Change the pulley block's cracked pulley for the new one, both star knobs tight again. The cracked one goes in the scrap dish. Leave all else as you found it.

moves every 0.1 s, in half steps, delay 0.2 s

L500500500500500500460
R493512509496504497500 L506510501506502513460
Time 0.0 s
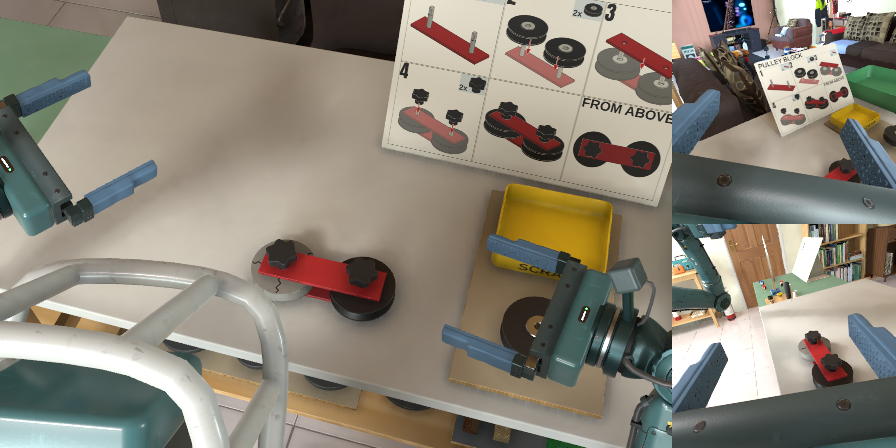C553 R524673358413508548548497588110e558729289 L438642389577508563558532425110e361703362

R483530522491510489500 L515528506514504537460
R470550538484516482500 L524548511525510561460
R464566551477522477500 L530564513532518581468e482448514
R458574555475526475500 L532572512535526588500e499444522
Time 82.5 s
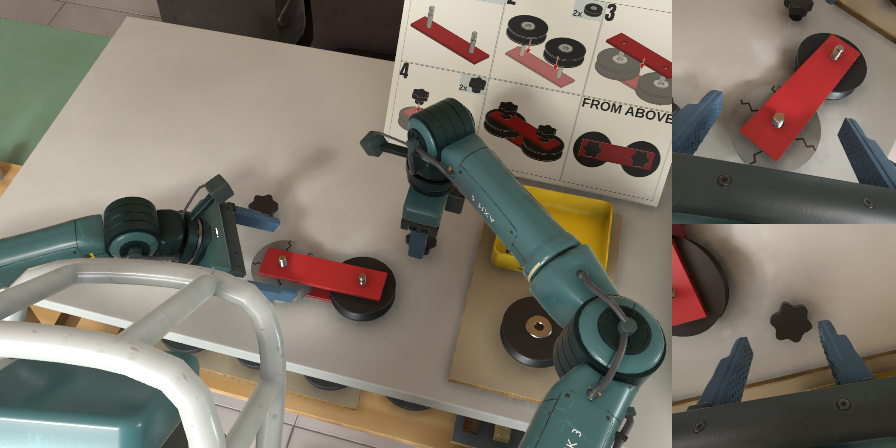C553 R519716406492599514540491591066e564671331 L475718398574566511511503401096e365687372

R507472437535562554500 L541476491498548516500
R505474445528552551500 L522488495497526508500
R505478455519538544500
R503488475509520525500 L500500500
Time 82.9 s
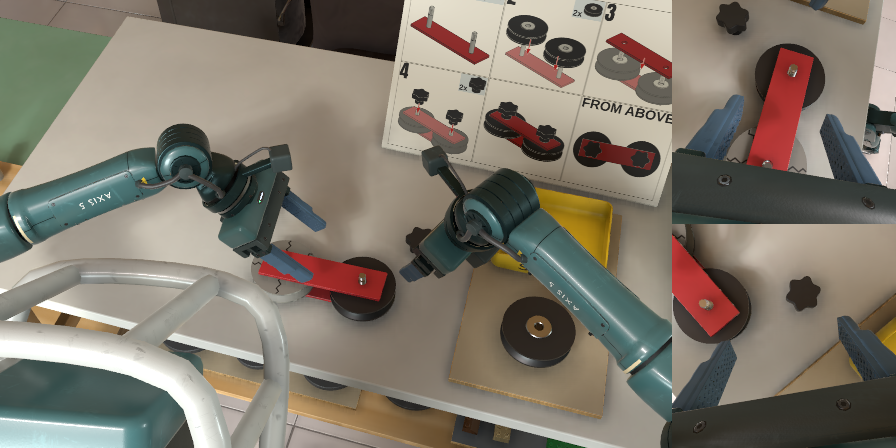C553 R521710393474585546579491561102e582678307 L484712396562576482472500404070e381683380

R501496492503506510500 L500500500500500500500
hold
hold
L506540499502500500490
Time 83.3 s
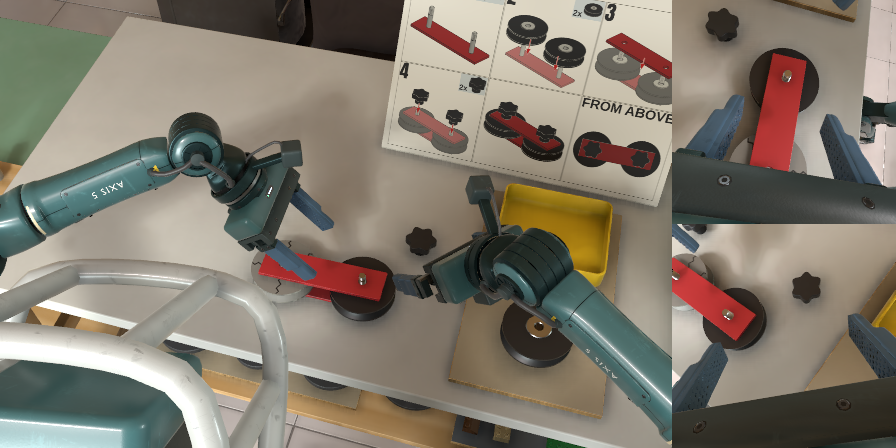C553 R522707389467576556587500550110e585679300 L484711396562576481471500404070e381683380

L510576499
L508580497
L504554500500500500500
L500530500
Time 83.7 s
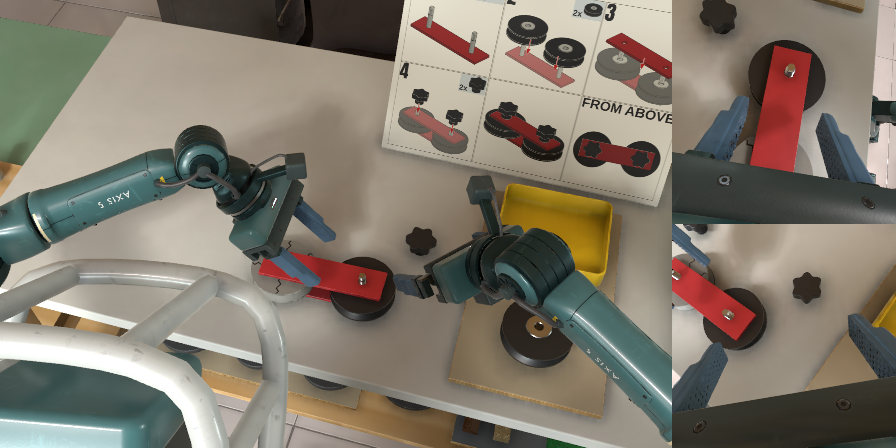C553 R522708389467577555586500550110e585679300 L486721396562577481471500404060e382688379

L500512500
hold
L500498500500500500474
hold
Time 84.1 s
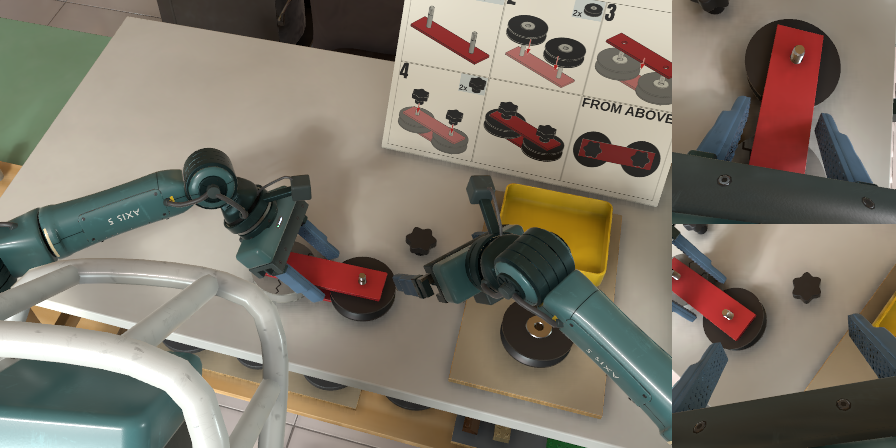C553 R522708389467577555586500550110e585679300 L486727396562577481470500404060e382690379

hold
L500500500
hold
hold
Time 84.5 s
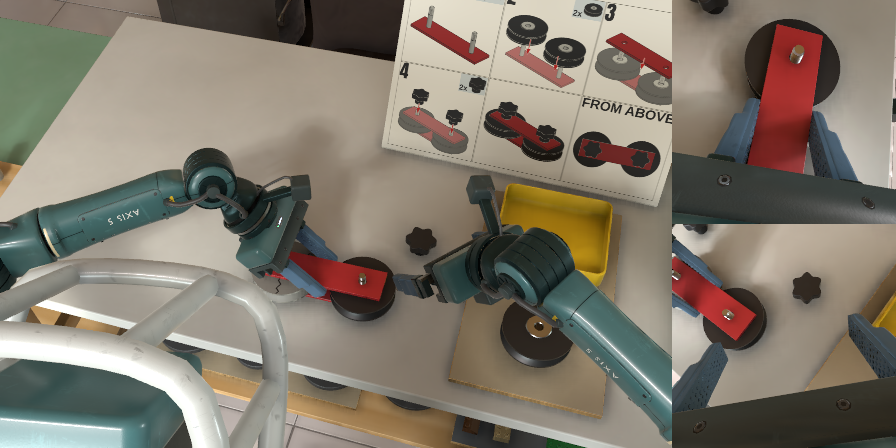C553 R522708389467577555586500550110e585679300 L486726396561577481470500405043e382690379

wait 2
L500490500
L500478500
L500464500
R496500500 L496458500
R476504505 L476456503500498500500
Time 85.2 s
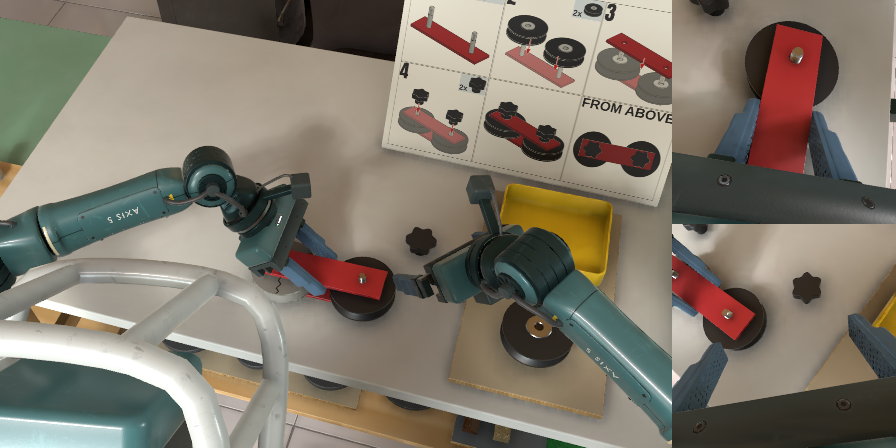C553 R522708389467577555586500550110e585679300 L486724396561577481470500404043e382688379

R453506508 L449460508500494500500
R429510511 L423472511500492500500e433480480
R413510514 L405482513500492500500e420482469
R407512515 L399488514500492500500e417486462
